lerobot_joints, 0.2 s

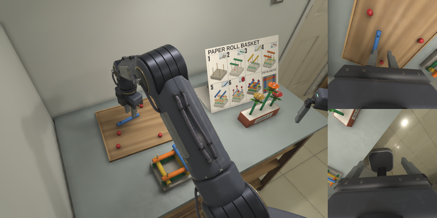R joints -39 30 -16 94 -11 66 30, 442 -58 1049, 0 0 -100, 0 -100 0, 110. L joints 40 38 -10 69 -8 58 -69, 415 601 903, 0 -1 -100, -43 -90 1, 29. Torso joints 538. Base. Camera -128 320 1557, 67 17 -72, 28 -96 4
{"right_j1.pos": -38.8, "right_j2.pos": 30.2, "right_j3.pos": -15.7, "right_j4.pos": 93.6, "right_j5.pos": -11.3, "right_j6.pos": 66.0, "right_j7.pos": 29.9, "right_grip.pos": 100, "left_j1.pos": 39.7, "left_j2.pos": 38.2, "left_j3.pos": -10.3, "left_j4.pos": 69.3, "left_j5.pos": -8.2, "left_j6.pos": 58.5, "left_j7.pos": -68.9, "left_grip.pos": 27, "t1.pos": 537.7, "forward.pos": 0.0, "left.pos": 0.0, "turn_left.pos": 0.0}

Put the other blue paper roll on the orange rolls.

{"right_j1.pos": -38.8, "right_j2.pos": 30.2, "right_j3.pos": -15.7, "right_j4.pos": 93.7, "right_j5.pos": -11.3, "right_j6.pos": 66.0, "right_j7.pos": 29.9, "right_grip.pos": 100, "left_j1.pos": 42.5, "left_j2.pos": 42.9, "left_j3.pos": -8.0, "left_j4.pos": 63.1, "left_j5.pos": -9.0, "left_j6.pos": 59.4, "left_j7.pos": -77.6, "left_grip.pos": 27, "t1.pos": 537.8, "forward.pos": 0.0, "left.pos": 0.0, "turn_left.pos": 0.0}
